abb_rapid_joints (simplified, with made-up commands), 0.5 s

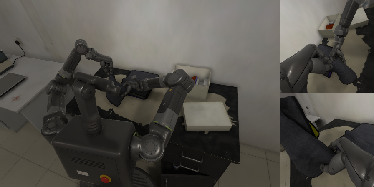R joints 123 18 -134 90 38 20 132, 534 84 101, -42 70 -58, 86 51 -2, 37, tips 16 16 124, 21 68 125, 4 68 125, -12 63 122, -28 65 109. L joints 99 37 -46 93 95 -95 7, 518 126 286, -11 -9 -99, -60 80 0, 0, tips 17 -37 126, 18 -53 126, 7 -45 63, -10 -43 56, -22 -42 51. Torso joints 149. Base. Camera -209 -303 870, 68 23 -70, 22 -97 -10
T_ROB_R: MoveAbsJ [122.8,18.4,-134.1,90.0,38.0,19.8,132.0], v10, fine, tool0;
T_ROB_R: g_MoveTo 36.8;
T_ROB_R: Set_thumb [15.6,16.3,123.7];
T_ROB_R: Set_index [20.5,67.7,124.9];
T_ROB_R: Set_middle [4.3,68.5,124.8];
T_ROB_R: Set_ring [-12.4,62.9,121.7];
T_ROB_R: Set_little [-27.9,65.1,109.5];
T_ROB_L: MoveAbsJ [99.4,36.8,-45.9,93.4,94.9,-94.6,7.2], v10, fine, tool0;
T_ROB_L: g_MoveTo 0.0;
T_ROB_L: Set_thumb [16.9,-37.1,125.8];
T_ROB_L: Set_index [17.8,-53.3,126.3];
T_ROB_L: Set_middle [6.6,-45.0,63.0];
T_ROB_L: Set_ring [-10.1,-42.9,55.9];
T_ROB_L: Set_little [-21.8,-41.8,50.9];
Set_torso [149.0];
Set_base [0.0,0.0,0.0];

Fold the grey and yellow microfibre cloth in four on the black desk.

T_ROB_R: g_MoveTo 14.6;
T_ROB_R: Set_thumb [15.7,31.5,122.7];
T_ROB_R: Set_index [20.5,58.0,123.9];
T_ROB_R: Set_middle [4.3,61.4,124.8];
T_ROB_R: Set_ring [-12.4,58.7,121.7];
T_ROB_R: Set_little [-27.0,60.9,109.4];
T_ROB_L: Set_thumb [16.3,-54.0,120.3];
T_ROB_L: Set_index [19.3,-37.6,120.1];
T_ROB_L: Set_middle [6.6,-45.1,63.0];
T_ROB_L: Set_ring [-10.2,-43.2,55.5];
T_ROB_L: Set_little [-21.4,-41.7,50.9];
